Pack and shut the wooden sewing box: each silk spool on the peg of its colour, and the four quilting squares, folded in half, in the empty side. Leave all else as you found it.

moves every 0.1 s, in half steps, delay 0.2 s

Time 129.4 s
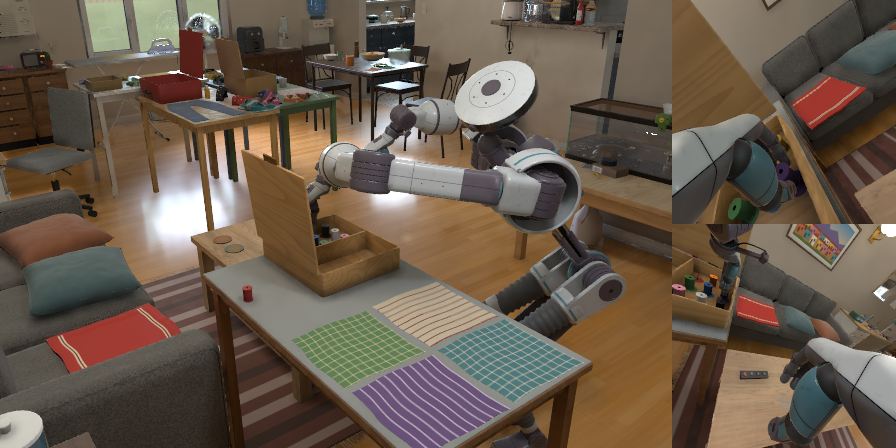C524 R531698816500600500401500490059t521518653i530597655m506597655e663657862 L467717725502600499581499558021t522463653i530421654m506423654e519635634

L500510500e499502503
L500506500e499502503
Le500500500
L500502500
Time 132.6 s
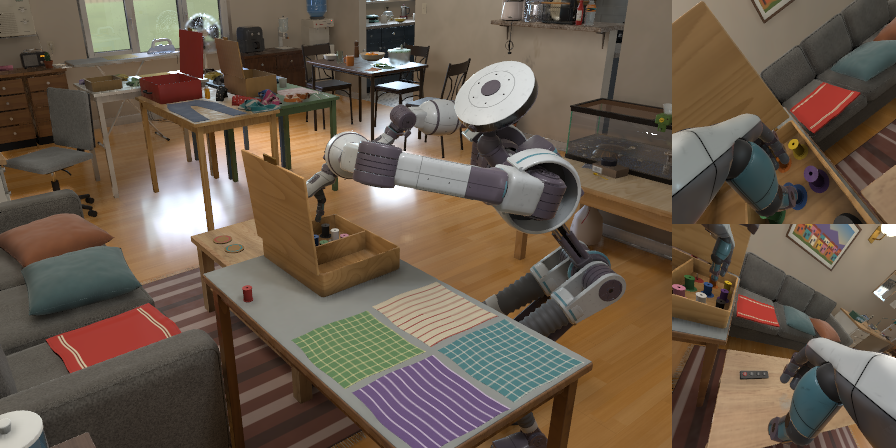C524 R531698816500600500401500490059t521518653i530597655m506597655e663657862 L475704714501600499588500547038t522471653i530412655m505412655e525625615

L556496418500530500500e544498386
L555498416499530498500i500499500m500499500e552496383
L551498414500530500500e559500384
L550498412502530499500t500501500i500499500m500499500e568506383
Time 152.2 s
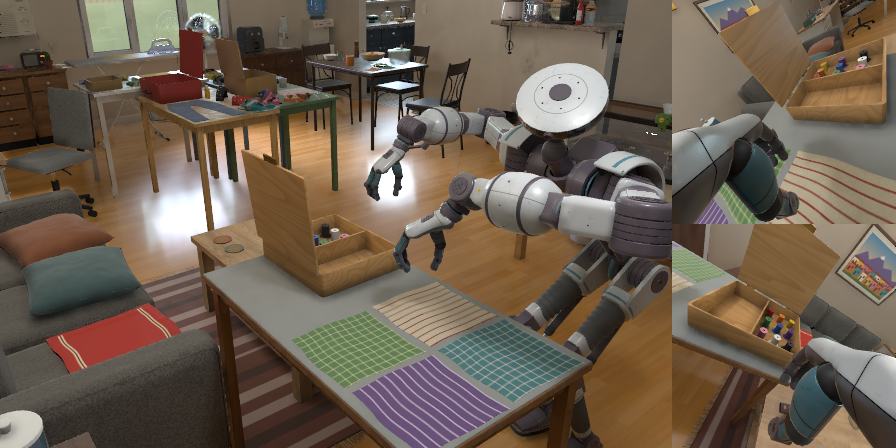C524 R539698763500600500409500459059t521518653i530597655m506597655e649658848 L553697618500600500600500490054t521479653i530405655m505405654e650630524

hold
R502500492500496500500 L501500497500502500500
R506500483500492500500 L498502497500504500500i500499500
R509500464500486500500 L496504493500508500500
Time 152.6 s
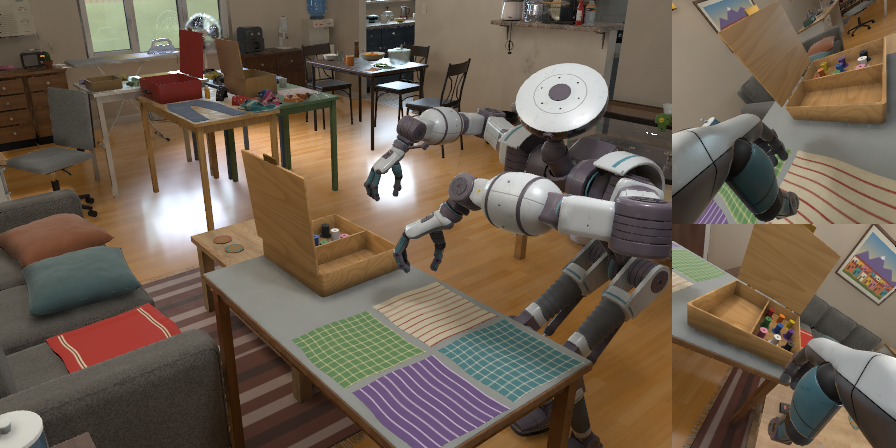C524 R539698763500600500409500459059t521518653i530597655m506597655e649658848 L553697618500600500600500490054t521479653i530405655m505405654e650630524

R513500448500480500500 L495506491500512500500
R519500430500474500500e460504498 L495506487500516500500
R523500421500470500500e451504496 L492506486500520500500
R524500419500468500500e447504497 L492506486500520500500
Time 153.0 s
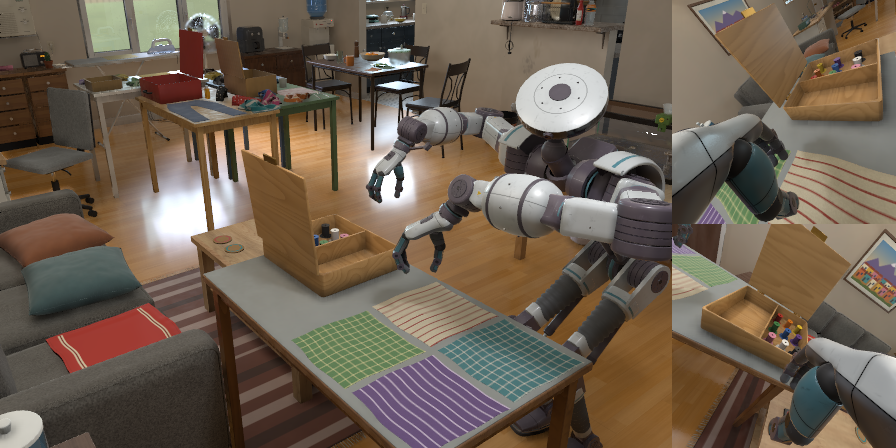C524 R540698757500600500413500451059t521518653i530597655m506597655e646657848 L552698617500600500599500485054t521479653i530404655m505405654e651631523

R524502419499466498500e440500493 L494508485500520500500
R523500417499468498500e435496492 L494508485500520500500
R523500417499468498500t500501500e432496491 L494510485500520500500
R524500419500468500500e430500488 L494510485502520499500
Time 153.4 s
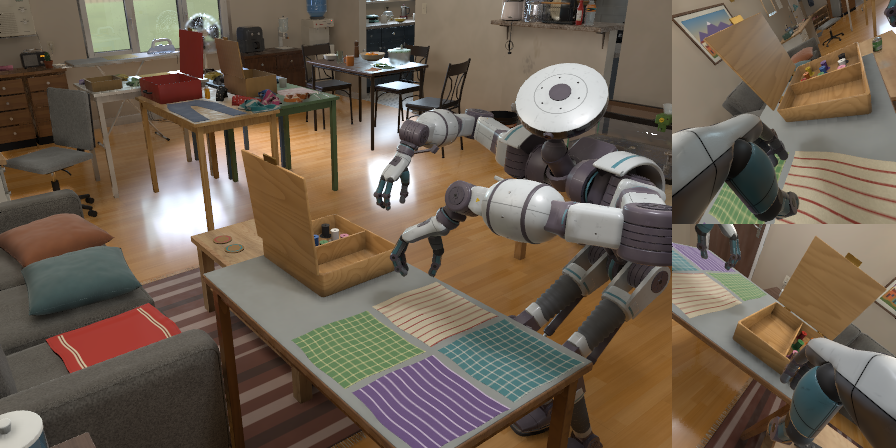C524 R546698739500600500428500431059t521518653i530597655m506597655e631657847 L551699613500600500595500470054t521479653i530404655m505405654e654633521

R524498419498466501500 L491506485502520499500t500501500m500499500
R524502419497468499500 L494506485500520500500
R523502417499468498500i500499500m500499500 L494506485500520500500
R523500417499468498500 L494508485500520500500
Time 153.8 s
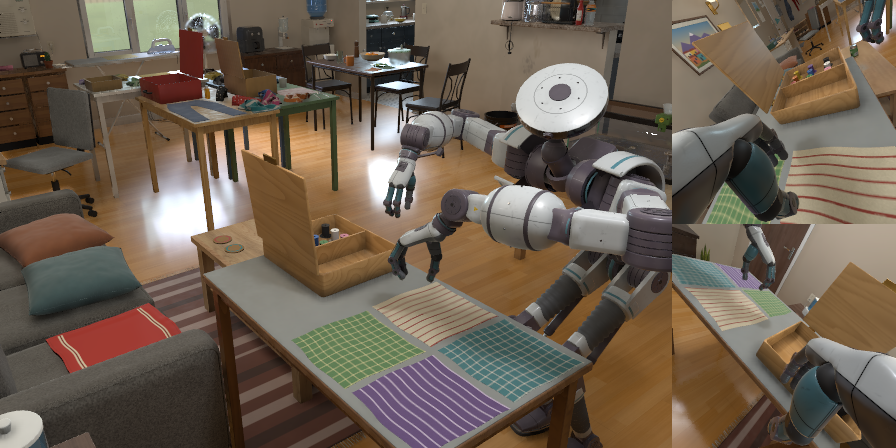C524 R551698722499600500446500416058t521519653i530597655m506597655e616657843 L549701611500600500590500457055t521479653i530404655m505405654e656636520

R523500417499466498500 L492510486500520500500
R524502419497466499500 L493510488500520500500
R524502419498468501500 L494508490500520500500
R524502419500468500500 L493510488499520498500e494506501
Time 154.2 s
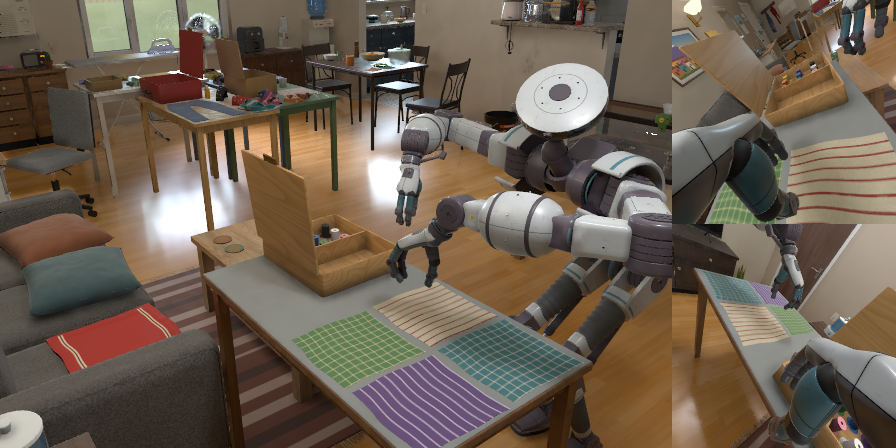C524 R555698708500600500463500407057t521519653i530597655m506597655e602656838 L548702608499600500584500446055t521480653i530404655m505404654e656638520

R526504418500468500500 L494510490499520498500
R525508416499468498500 L494510490502518499500
R526510415499468498500e407498429 L495516491502514499500
R528508409497468499500 L494512490500510500500
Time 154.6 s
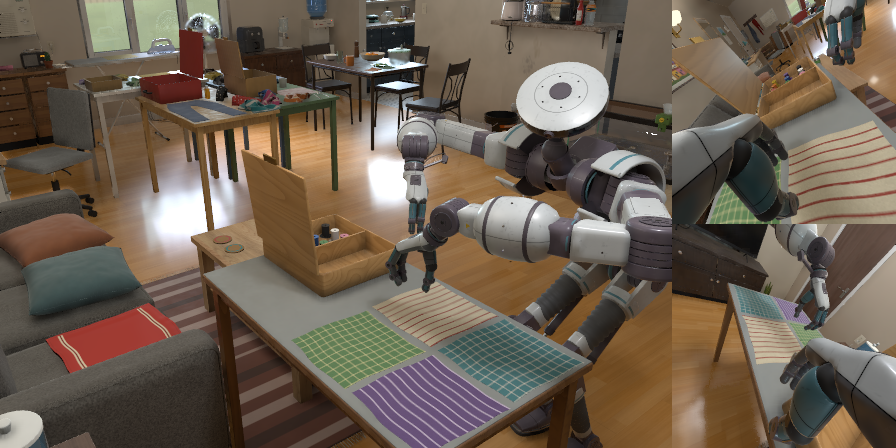C524 R560699691499600500486500401057t521519653i530597655m506597655e583655827 L547704606500600499575500434055t521480653i530404655m505404654e655640520

R530510406498468501500 L495512491500508500500
R530512406500468500500 L495512491500508500500
R529514408500468500500 L496516493500508500500
R529516408497468499500e425508396 L495518496500508500500
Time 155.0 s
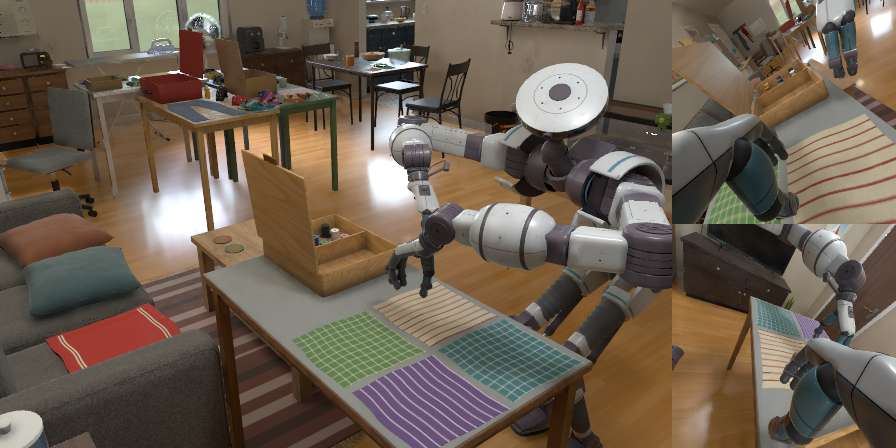C524 R567701670500600500511500401057t521519653i530597655m506597655e559655806 L546707604500600500569500428055t521480653i530404655m505404654e654644519

R529516408497468499500e431502395 L495516496500508500500
R531516407500468500500 L495516496500508500500
R531516407500466500500 L497516495500508500500
R529518408497466499500 L498518497500508500500e492508502
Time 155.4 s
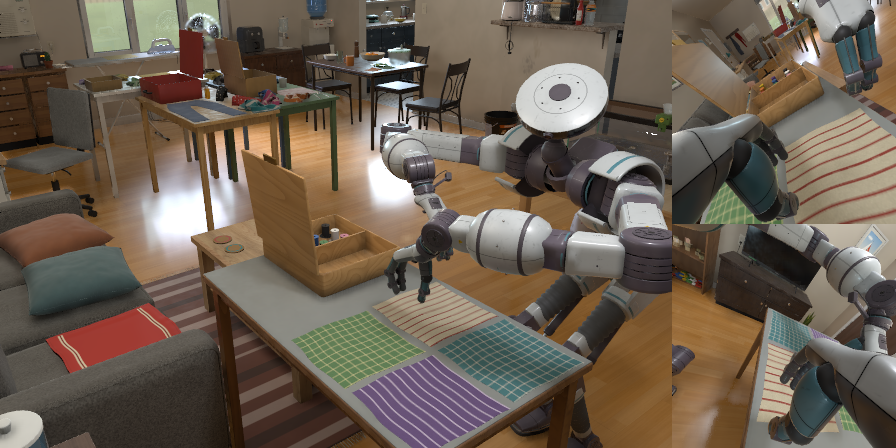C524 R573704652500600500534500406057t521519653i530597655m506597655e544656784 L545710603500600500565500424055t521480653i530404655m505404654e653647520

R528520414497470499500e458516390 L496518498500508500500e495504503
R525532432498476501500e470516411 L496522498500506500500
R517540450498482501500e483520431 L496528498500504500500
R510554473e493530465 L499538498
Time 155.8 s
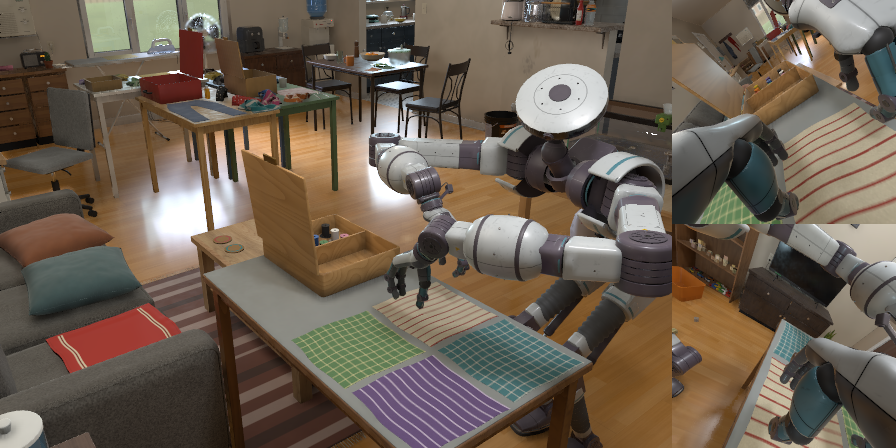C524 R578708636500600500552500415057t521519653i530597655m506597655e537659766 L544713602500600500561500421055t521480653i530404655m505404654e652648520

R503556489 L498540501
R500552500500500500500 L500538500
R501544502 L500532500
R500532500 L500522500
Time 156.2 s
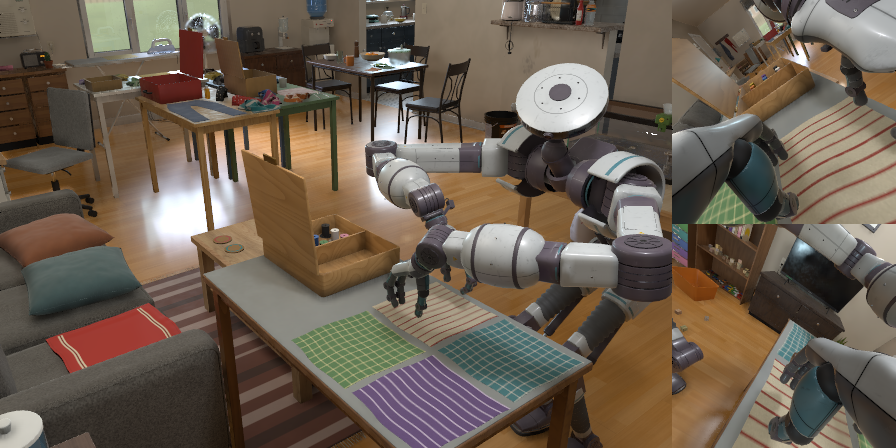C524 R581717628500600500559500419057t521519653i530597655m506597655e534664757 L544720601500600500559500419055t521480653i530404655m505404654e651651520

R500520500 L500514500
R500508500
hold
hold
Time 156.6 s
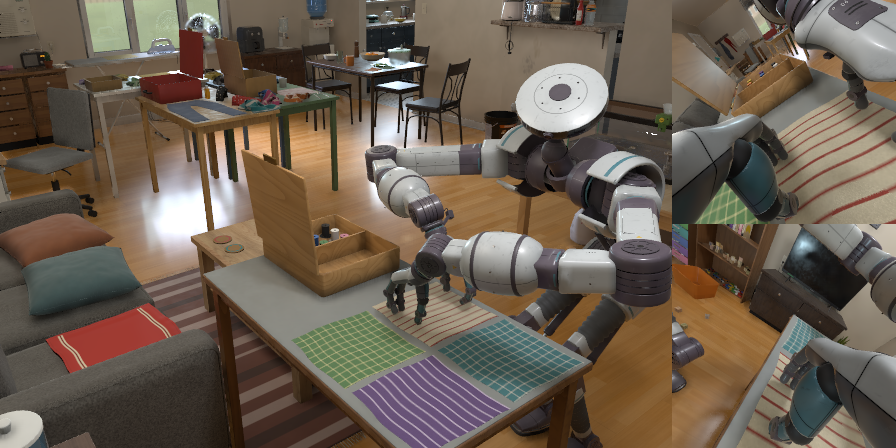C524 R581725628500600500559500419057t521519653i530597655m506597655e535668757 L544725602500600500559500420055t521480653i530404655m505404654e651654520

R500500500
R497502499 L500502500
R497506499 L498506501
R499510498 L498508504
R498512497 L498510504
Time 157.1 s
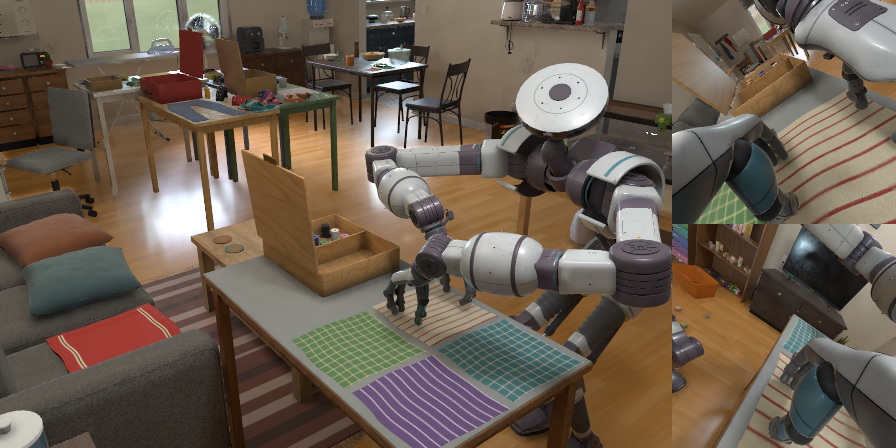C524 R580725628500600500559500419057t521519653i530597655m506597655e535669757 L544726602500600500559500420055t521480653i530404655m505404654e651654520

R496514498 L498512504
R496512498e499498498 L498512501
R499510498 L498510501
R502506499 L500506500
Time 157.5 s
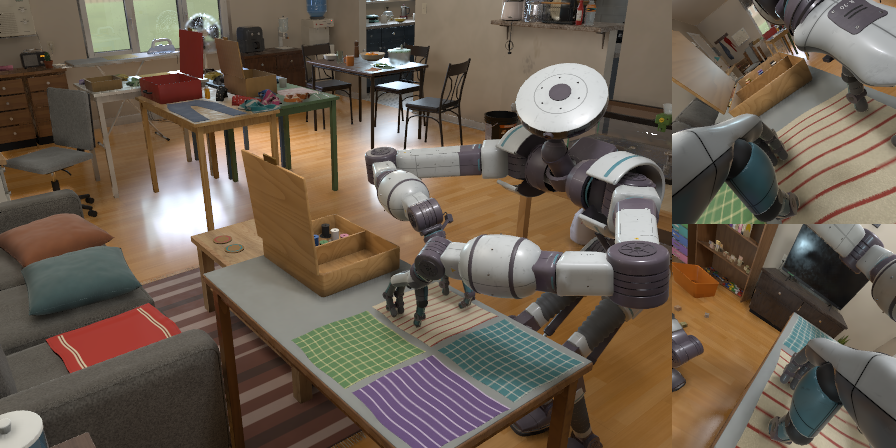C524 R580728628500600500559500419057t521519653i530597655m506597655e535670756 L543728602500600500559500419055t521480653i530404655m505404654e649655520

R501508502 L500506500
Rt500501500
R500510500
hold
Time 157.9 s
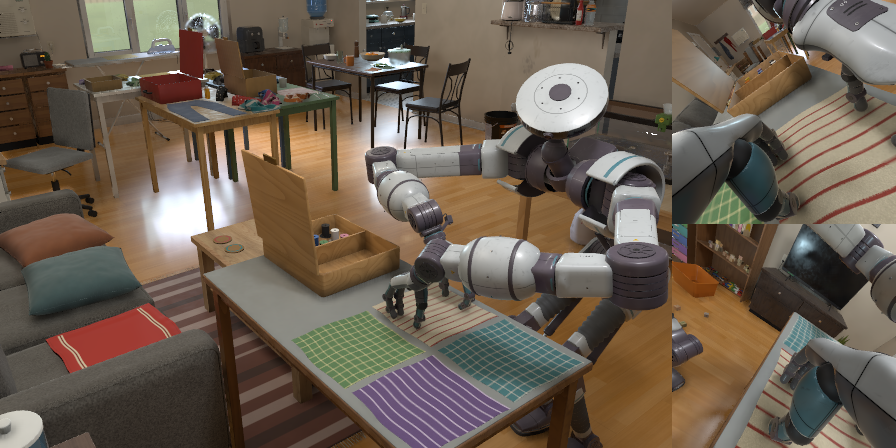C524 R580728628500600500559500419057t521519653i530596655m506596655e535669756 L543729602500600500559500420055t521480653i530404655m505404654e649656520

hold
Rt500502500
Rm500501500
R501508502t500504500i500497500m500498500 L499504498501502502500t501500500
R501506502t501507499i500496499 Lt501495500i500503500m501501500
Rt501514498i500491499m500495499 L501504497503500501500t501490499i500506499m501503499
R500506500t502520496i500487498m500493498 Lt501484498i500511498m500505499e502496499
Rt501517497i500489498m500492498 Lt501481497i500512498m500507499
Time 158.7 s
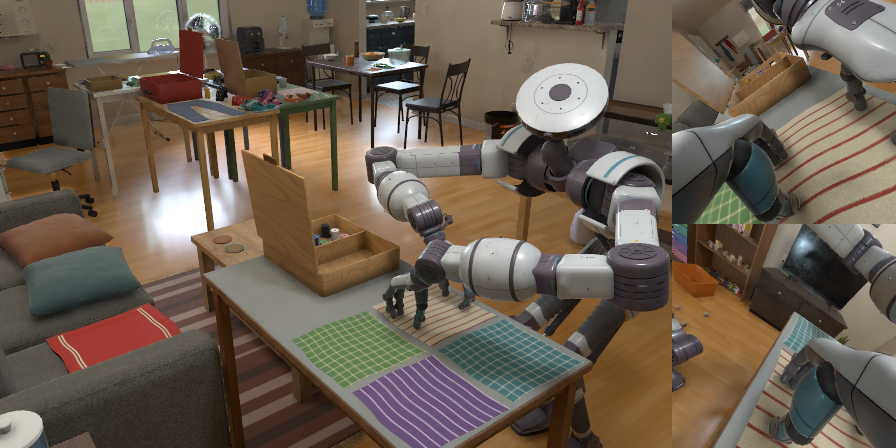C524 R580728628500600500559500419055t521520653i530596654m506595655e535670756 L543729602499600501559501419055t521480653i530404655m505404654e650656520

Rt501512498i500490499m500494499 Lt501483497i500510499m500506499
Rt499489503i500504502m500502502 Lt499508502i500495502m500500501
Ri500508502m500503502 Lt499514503i500492502
Rt499491502i500504501 Lt499511502i500495501m500501501
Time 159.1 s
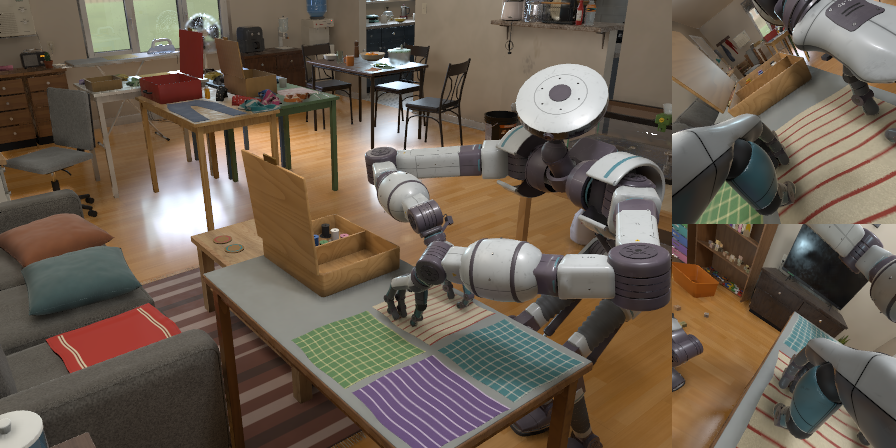C524 R580728628500600500559500419026t523540650i530584653m506587653e535670756 L543730602499600501559502419027t522461651i530417653m506411653e650656520

Rt499495501m500498500 Lt500506501
Rt500500501i500497501m500497500 Lt500499500i500504500
Rt500502500i500499500m500499500 Lt500501500i500499500m500499500
Rt500510498i500495499m500498499 Lt500494499i500503499m500501499
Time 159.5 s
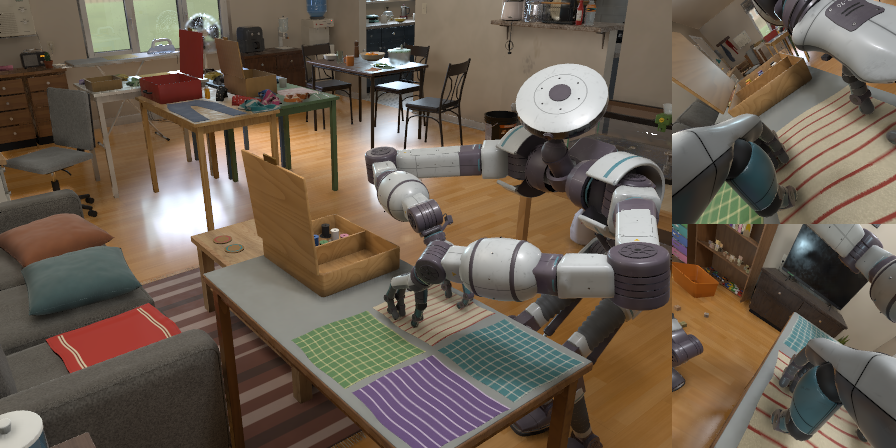C524 R580728628500600500559500419038t522531653i530588654m506590654e535670756 L543729602499600501559502419038t522470653i530412654m506412654e650656520

Rt501517496i500490497m500495498 Lt501487497i500507498m500504499
Ri500490498m500495499 Lt501482496i500511498m500506499
Ri500493499
Rt499487503i500505502m500501502 Lt500493499m500504500
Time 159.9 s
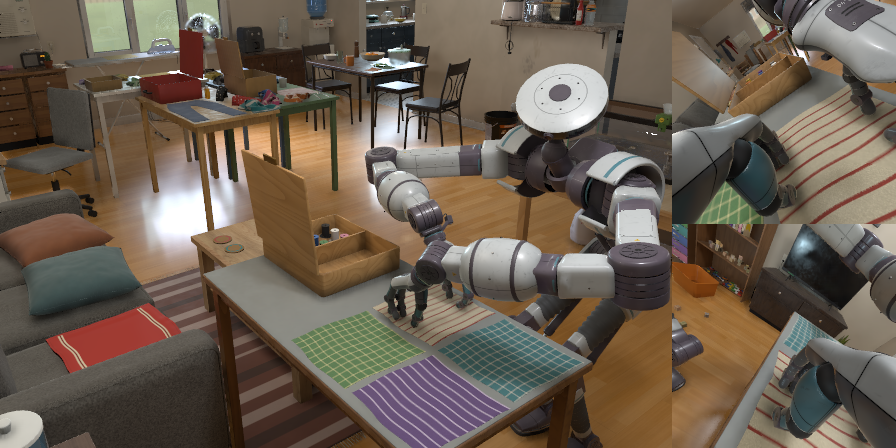C524 R580728628500600500559500419027t522538651i530584654m506586653e535670756 L543729602499600501559501419031t522466652i530416653m506413653e650656520

Ri500507502 Lt499515504i500492502m500498501
Rt499490503i500503502m500499501 Lt499514504i500494502m500500501
Rt500499501i500501501m500501500 Lm500500501
Rt500505500i500498500m500499500 Lt499506502i500500501
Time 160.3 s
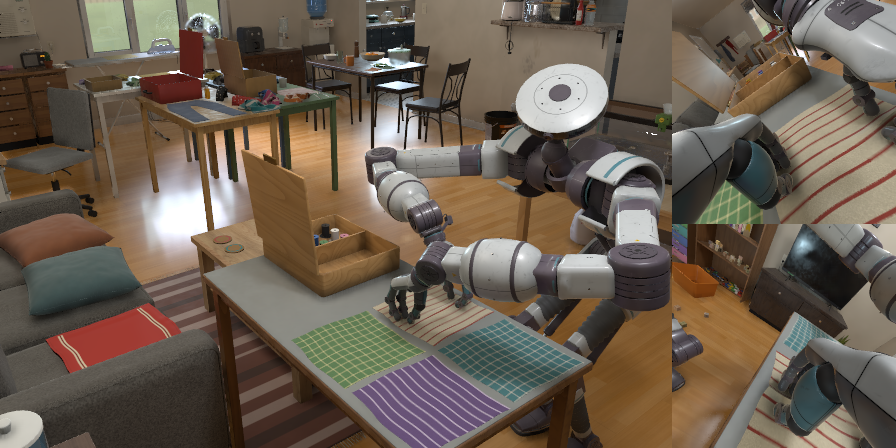C524 R580728628500600500559500419026t522536652i530582654m506584654e535670756 L543730602499600501559502419020t522459651i530420653m506417654e650656520

Rm500499499 Lt499505501
Rt500508498i500496499m500497499 Lt499501501i500502500m500502500
Rt501514497i500491498m500495499 Lt500499500m500501500
Rt501515496i500491498 Lt501492498i500506498m500502499
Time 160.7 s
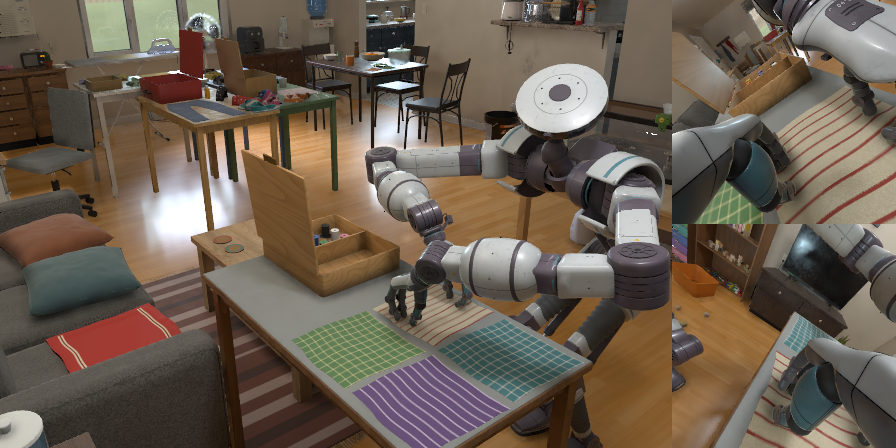C524 R580728628500600500559500419025t522537653i530581654m506583654e535670756 L543729602499600501559502419025t522464653i530418655m506418654e650656520

Rm500497499 Lt501485496i500510497m500504498
Rt499489503i500504501m500500501
Rt499489504i500503502m500499502 Lt500493498i500504499
Rt499492502i500503501m500502501 Lt500494499i500503500m500503500
